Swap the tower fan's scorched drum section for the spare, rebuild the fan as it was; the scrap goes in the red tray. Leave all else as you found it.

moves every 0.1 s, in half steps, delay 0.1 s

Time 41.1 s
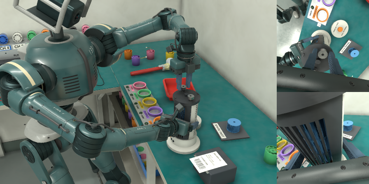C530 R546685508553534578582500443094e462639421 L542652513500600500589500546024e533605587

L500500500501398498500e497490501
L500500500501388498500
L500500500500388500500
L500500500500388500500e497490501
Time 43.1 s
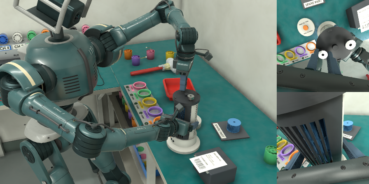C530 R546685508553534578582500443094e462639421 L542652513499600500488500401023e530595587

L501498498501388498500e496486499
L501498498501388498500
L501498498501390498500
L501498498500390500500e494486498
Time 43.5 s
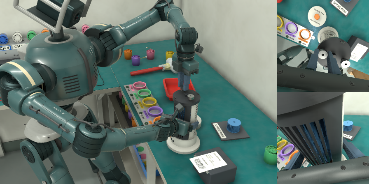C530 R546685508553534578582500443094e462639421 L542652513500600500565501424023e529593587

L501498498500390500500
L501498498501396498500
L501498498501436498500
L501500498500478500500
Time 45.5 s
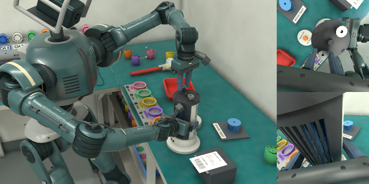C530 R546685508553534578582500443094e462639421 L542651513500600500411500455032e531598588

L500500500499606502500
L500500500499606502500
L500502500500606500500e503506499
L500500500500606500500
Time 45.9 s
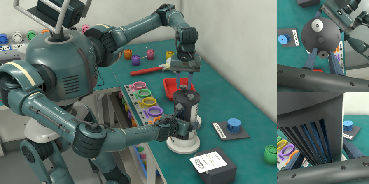C530 R546685508553534578582500443094e462639421 L542652513499600500406499533032e531600588

L500500500500606500500
L500500500500606500500
L500500500499606502500e501504498
L500500500499606502500
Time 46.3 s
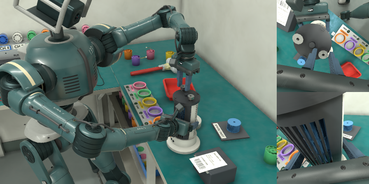C530 R546685508553534578582500443094e462639421 L542652513499600500457500590032e532602588

L500500500500606500500
L500500500500592500489
L500500500500518500500e500498500
L500500500500438500500
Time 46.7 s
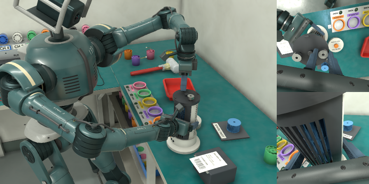C530 R546685508553534578582500443094e462639421 L542652513500600500509500600024e532603588

L500500500500400500500
L500498500500394500500e497490498
L500498500501394498500
L501498498501394498500
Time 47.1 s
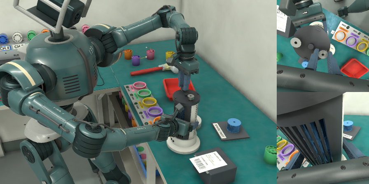C530 R546685508553534578582500443094e462639421 L542652513500600500437499578024e531601588

L501498498500392500500e496488502
L501498498500392500500
L501498498501394498500
L501498498501394498500
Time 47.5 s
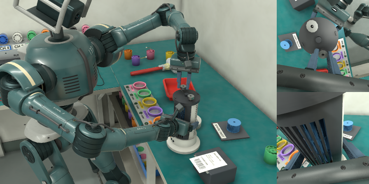C530 R546685508553534578582500443094e462639421 L542652513499600501400499509023e531599588

L501498498499394497500e496488499
L501498498498394499500
L501498498500392500500
L501498498500392500500e497486498
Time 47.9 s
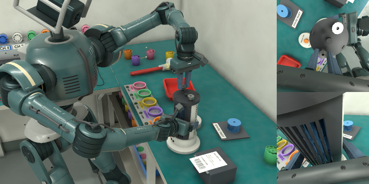C530 R546685508553534578582500443094e462639421 L542651513499600500424499435023e530598588

L501496498501394498500
L501496498501394498500
L501496498501394498500
L501496498501394498500e494484498
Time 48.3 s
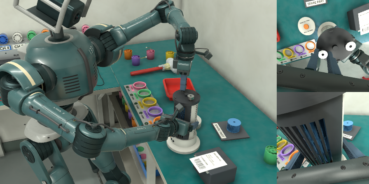C530 R546685508553534578582500443094e462639421 L542651513499600500493500400023e530596588

L501496498500394500500
L501500498500394500500
L500500500501394498500e494486501
L500500500501394498500
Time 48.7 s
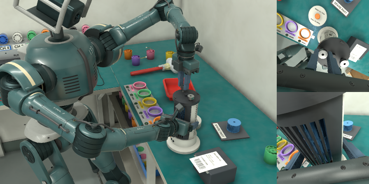C530 R546685508553534577582500443094e462639421 L542651513500600500567500426023e528592587

L500500500500394500500
L500500500500400500500e495486497
L500498500500438500500
L500498500500478500500
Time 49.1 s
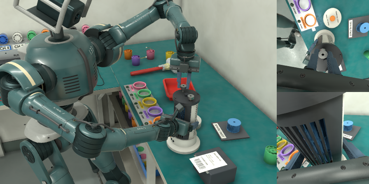C530 R546685508553534578582500443094e462639421 L542651513500600500598500483023e527590587

hold
hold
L500498500
L500484500
L499470502
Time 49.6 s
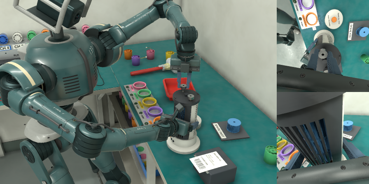C530 R546685508553534578582500443094e462639421 L542650513500600500599500484023e527589587

L491468513500502500500
L482474529500510500500
L466480557500534500500
L454486580500558500500
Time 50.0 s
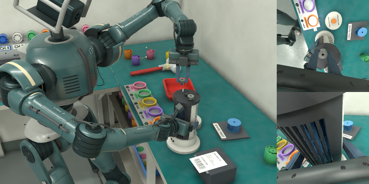C530 R546685508553534578582500443094e462639421 L539644517500600500598500478023e524591594

L454498595500582500500
L460514596502598501500
L479544583502602501500
L502570564500604500500
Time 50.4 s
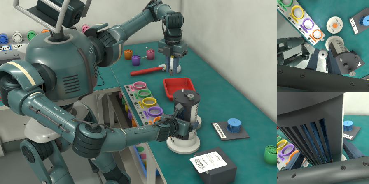C530 R546685508553534578582500443094e462639421 L531645537500600500566500425023e516608612

L524588536500604500500
L539596510502604501500
L548596490502604501500
L554592479500606500500
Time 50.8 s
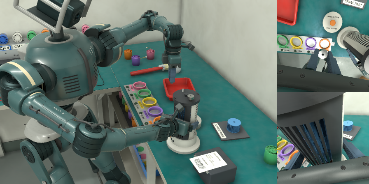C530 R546685508553534578582500443094e462639421 L537665543499600500494500400023e515615615

L555590473498606499500
L557588467498604499500e542498456
L559586460498604499500e548500441
L557584459498596499500
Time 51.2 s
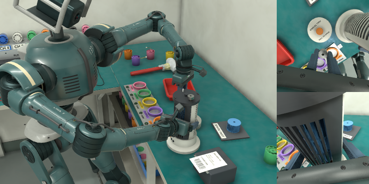C530 R546685508553534577582500443094e462639421 L549684537499600500425499434023e524614604

L549574464498568499500
L539562468498540499500
L524544480498518499500
L511530491
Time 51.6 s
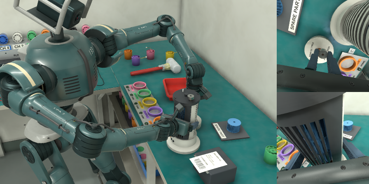C530 R546685508553534577582500443094e462639421 L558700530499600500404499473023e531616594

L502522497
L501520498501500498500
L501518498
L500518500
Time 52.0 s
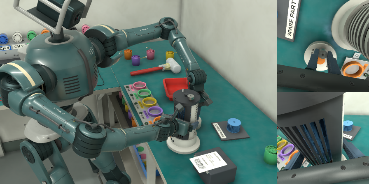C530 R546685508553534577582500443094e462639421 L559705529500600500403500474023e532618592

hold
hold
hold
L500506500500500500511
hold
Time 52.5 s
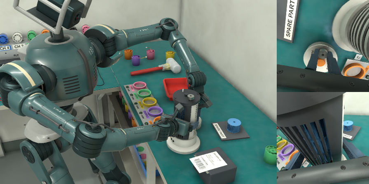C530 R546685508553534577582500443094e462639421 L559706529500600500403500474024e533618591

L500504500
hold
L500490500
L500472500
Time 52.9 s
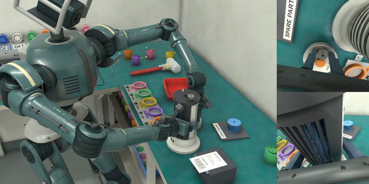C530 R546685508553534577582500443094e462639421 L559707529500600500403500474034e532618592

L504450508
L513434526
L521426544499512502500
L527418553499530502500e470486547
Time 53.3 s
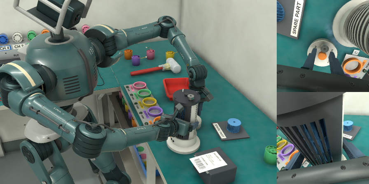C530 R546685508553534578582500443094e462640421 L561695533500600500403500475034e528615599

L529412554499556502500e473486540
L529410549500582500500e477488530
L524406539502596501500e481486521
L517400521502602501500
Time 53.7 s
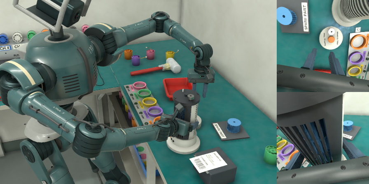C530 R546685508553534578582500443094e462639421 L567675544500600500403500523034e523612606

L507400497500600500500
L493404468500602500500
L481418443502602501500
L472436425502602501500
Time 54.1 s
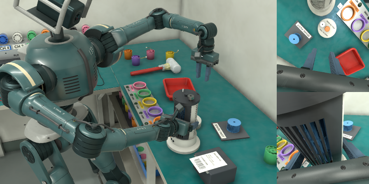C530 R546685508553534578582500443094e462640421 L567654541500600500446500584034e525607602

L465452413499600502500e525460447
L460466407499600502500e524460441
L459476404500602500500
L458486403500602500500
